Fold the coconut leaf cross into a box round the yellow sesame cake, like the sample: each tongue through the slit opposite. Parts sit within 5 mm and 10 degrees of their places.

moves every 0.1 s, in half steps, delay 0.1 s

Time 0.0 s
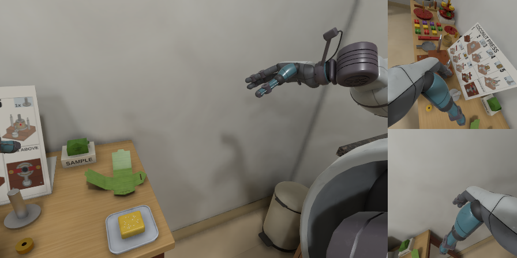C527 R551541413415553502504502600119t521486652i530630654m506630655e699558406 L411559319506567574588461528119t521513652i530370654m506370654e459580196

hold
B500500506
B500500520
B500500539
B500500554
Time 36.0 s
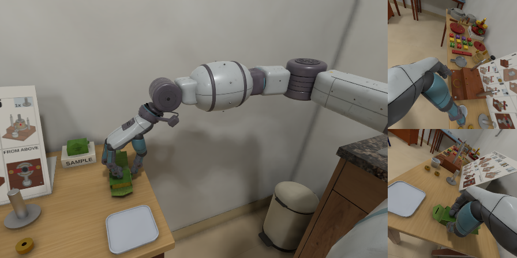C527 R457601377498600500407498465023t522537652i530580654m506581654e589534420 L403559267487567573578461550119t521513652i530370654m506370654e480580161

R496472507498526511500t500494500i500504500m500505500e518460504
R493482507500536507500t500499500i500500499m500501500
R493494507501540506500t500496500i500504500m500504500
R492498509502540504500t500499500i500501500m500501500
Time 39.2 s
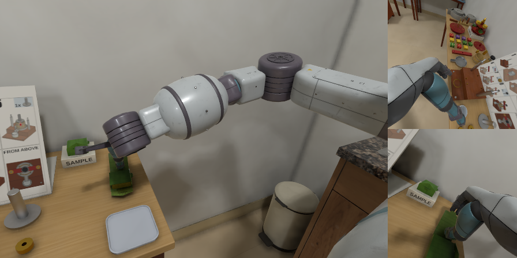C527 R446601393488595530466467588051t521522653i530594655m506594654e562531403 L403559267487567573578461550119t521513652i530370654m506370654e481580161

R498490477478498491500t500498500i500502500m500502500e503494502
R502484471476498490500t500497500m500503500
R507482469481500493500t500498500m500502500
R513482468487500494500t500496500i500504500m500504500
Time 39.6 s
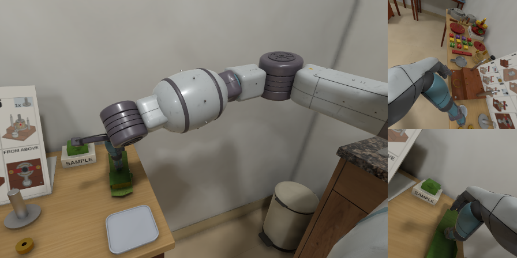C527 R446600389492598520464479591053t521521653i530595655m506595654e562530403 L403559267487567573578461550119t521513652i530370654m506370654e481580161

R514486466490500496500t500498500i500502500m500501500
R515490465492500497500t500495500i500504500m500504500
R517496461495500497500t500499500i500501500m500501500e497498498
R515502460495500497500t500496500i500504500m500504500e497498498
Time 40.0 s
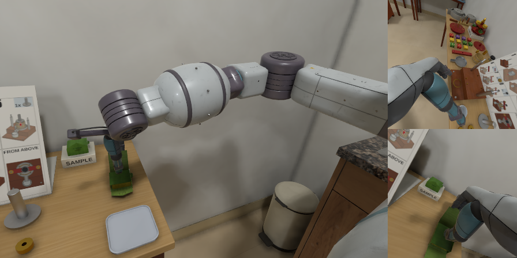C527 R449597382495599512463487592060t521518653i530598655m506598654e562530404 L403559267487567573578461550119t521513652i530370654m506370654e481580161

R515508460495500497500t500499500i500501500m500501500e497502498
R514512462495500497500t500496500i500504500m500504500e497508498
R513514464497500498500t500499500i500501500m500501500
R513516464500500500500t500495500i500504500m500504500e493526496
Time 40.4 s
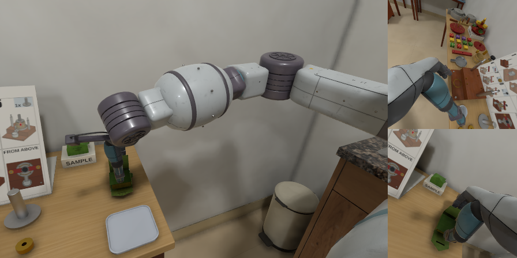C527 R452598374496600509463490593066t521515653i530601655m506601654e562530403 L403559267487567573578461550119t521513652i530370654m506370654e480580161

R514516466506500501500t500498500i500501500m500501500e492544495
R511520471511500505500t500495500i500505500m500504500e492558495
R509526478513500506500e489560491
R506526483511500505500i500504499m500503500e493552493
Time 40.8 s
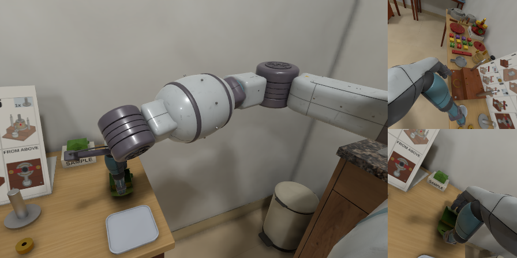C527 R454601367495599512463487592073t521511653i530605655m506605654e560538402 L403559267487567573578461550119t521513652i530370654m506370654e481580161

R507526485510500504500i500502500m500500501e494540494
R504524490i500499500m500497501e496530495
Rm500495501
Ri500495500m500492501
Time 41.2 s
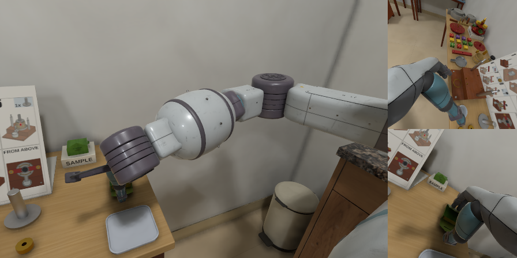C527 R455603365491597521464477591084t521509653i530613654m506613654e559545401 L403559267487567573578461550119t521513652i530370654m506370654e480580161

Ri500493500m500491501
R500516500m500490501
Ri500492501m499489501
Ri500492501m499488501
Ri500491501m499488501
Rm500487501
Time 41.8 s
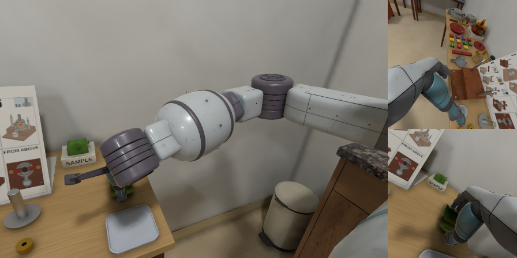C527 R455603365491597522464476590082t521508653i530610654m506612654e558545401 L403559267487567573578461550119t521513652i530370654m506370654e481580161

R500512500t500498500i500495500m500490500
R500502504490498496500m500491500
R498492511489498495500t501500500i500498500m500495500
R494484517489500495500
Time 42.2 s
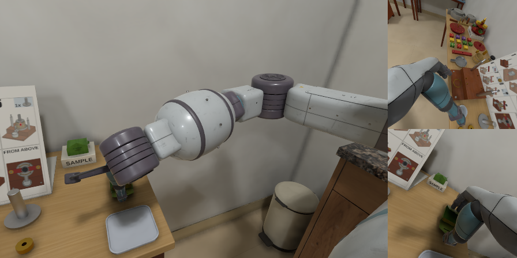C527 R455602365492597521464477590079t521507653i530606655m506607655e559545401 L403559267487567573578461550119t521513652i530370654m506370654e481580161

R491480522490500496500t500503500m500501500
R490478524t500503500m500501500
R491478525494500499500t500503500i500497500m500498500
R490478524492500497500i500499500m500499499e509486508
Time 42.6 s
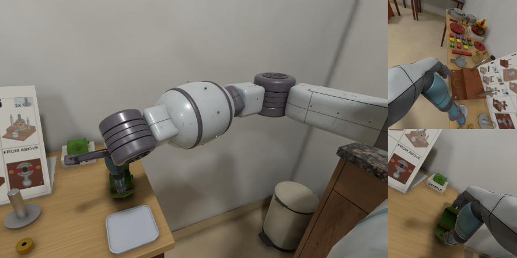C527 R454599369494599516463483591075t521509653i530605655m506605655e561544403 L403559267487567573578461550119t521513652i530370654m506370654e481580161

R490476524490500496500t500506500i500496500m500497499e509484508
R490474524490498496500t500503500i500498500m500497500
R491472522492492497500t500505500i500495500m500495500
R495474520494486499500t500501500i500499500m500500501
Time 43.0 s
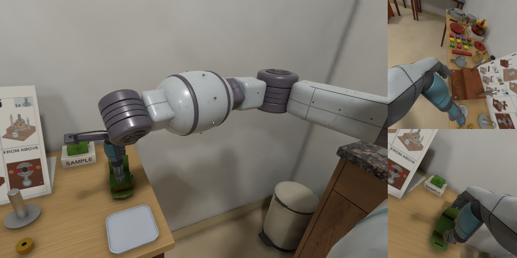C527 R452594374496599510462490592068t522514653i530602655m506602654e562541404 L403559267487567573578461550119t521513652i530370654m506370654e480580161

R498480511495476497500t500505500i500497500m500499500
R501482503497468498500t500501500m500499500
R503482499498462499500t500503500i500495500m500495500e535486524
R504482500498460499500t500504500i500495500m500495500e536486525
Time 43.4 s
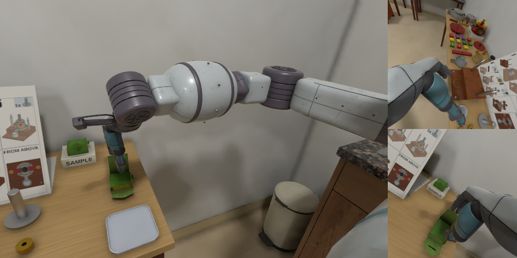C527 R451590376498600506448494585062t522517653i530599655m506600655e567539407 L403559267487567573578461550119t521513652i530370654m506370654e480580161

R504484500499460497500i500495500m500495500e537490523
R504486500497460498500t500504500i500495500m500495500e532496520
R503488499497460498500t500504500i500494500m500495500
R504494498497460498500m500495500
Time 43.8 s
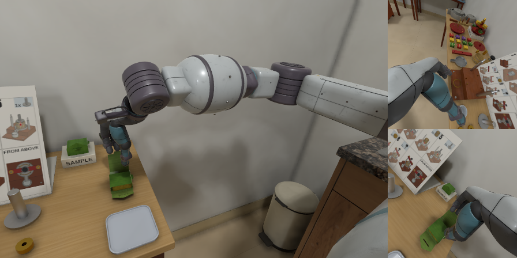C527 R452586376498600505426495567052t522521653i530593655m506594655e574537412 L403559267487567573578461550119t521513652i530370654m506370654e480580161

R501498498498462499500t500504500i500495500m500495500
R501504498498462499500t500504500m500496500
R501508498497462498500t500504500i500496500m500495500e525508513
R501510498497460498500t499504500e521508511
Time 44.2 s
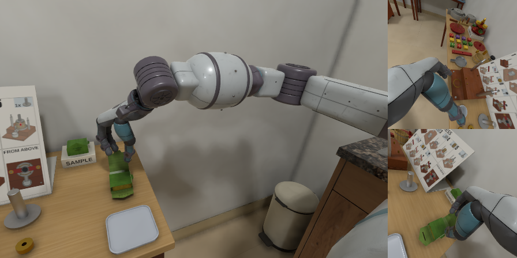C527 R452586375499600504411497545042t522525653i530587655m506588655e580538415 L403559267487567573578461550119t521513652i530370654m506370654e480580161

R502508497498460499500t499504500i500496500m500495500e518510509
R502510497498460499500t500504500m500497500e518514509
R501510498497460498500t500505500i500496500m500496500
R501512498497462498500t500505500
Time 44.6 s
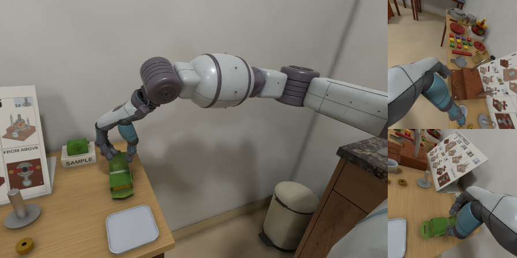C527 R453587375500600503402499518032t521530653i530583655m506583655e583540417 L403559267487567573578461550119t521513652i530370654m506370654e480580161

R500516500497462498500t500505500i500496500m500496500
R501520498498460499500t500505500
R500526500499460497500t500504500i500496500m500496500
R500526500499460497500t500504500e498524496
